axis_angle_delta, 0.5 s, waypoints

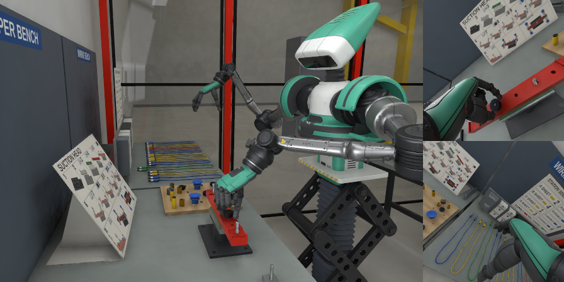R 377 -480 305, 0 0 -100, 100 0 0, 96, tips 15 -12 123, 21 106 124, 4 106 125, -13 107 122, -28 104 102. L 467 233 99, 1 0 -100, -100 -1 -1, 6, tips -2 -32 124, 32 -60 126, 6 -45 69, -10 -41 62, -22 -40 56. Base. Camera 687 1006 463, -21 -96 -20, -98 22 1

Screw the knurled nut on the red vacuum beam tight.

right position: -0.1 -0.1 0.0; rotation: 0.62 0.68 -0.40 0.5; thumb: 0.0 0.0 0.0
left gripper: 1.3; thumb: 1.9 0.3 -0.1; index: -1.7 -0.3 -0.1; middle: 0.0 0.0 0.0; ring: 0.0 0.0 0.0; little: 0.1 0.0 -0.1
base: 0.0 0.0 0.0
